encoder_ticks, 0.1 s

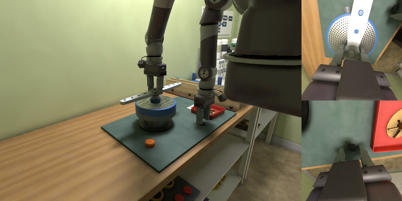R joints -9 44 54 85 3 -4 7, 343 -143 900, 1 0 -100, 0 -100 0, 48. L joints -22 49 26 65 0 40 -67, 509 5 1040, 0 0 -100, -100 0 0, 47. Torso joints 917. Base. Camera -6 497 1266, 69 -62 -36, -68 -74 -3
1941,2549,2666,3012,2080,2008,2126,48,1792,2608,2343,2787,2044,2501,1284,47,917,0,0,2048

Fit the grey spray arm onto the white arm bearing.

1941,2549,2666,3012,2080,2008,2126,48,1792,2616,2345,2784,2043,2495,1284,37,917,0,0,2048
